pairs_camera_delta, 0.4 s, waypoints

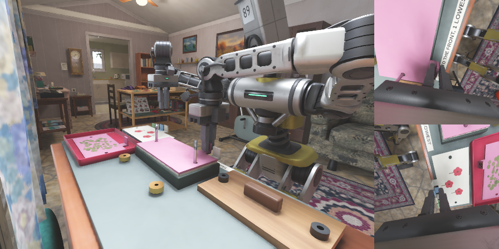R -94 -76 759, -2 97 24, -79 13 -60, 12. L 59 60 542, -2 97 24, 79 -13 60, 12. Base. Camera 255, 2 -97 -24

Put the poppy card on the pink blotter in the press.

R: position x=+5 y=+14 z=+17 | L: position x=+1 y=-24 z=-7 rotation rx=-0.1 ry=-0.1 rz=+0.2 | base forward=+0 left=+0 turn_left=+0.0
